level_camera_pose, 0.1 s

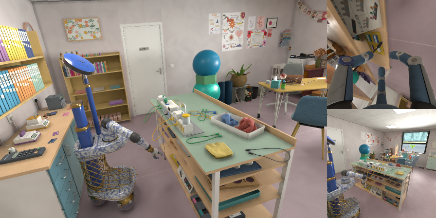R -154 1248 1730, 45 79 41, -88 31 37, 44, tips 0 -30 147, 26 15 146, -26 15 147. Base. Camera 1660, -3 36 93, 100 8 0
R461812682545579541412531537044t500500500i500500500m500500500 B500500500

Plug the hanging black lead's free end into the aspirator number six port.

R463814684546580540412532536044
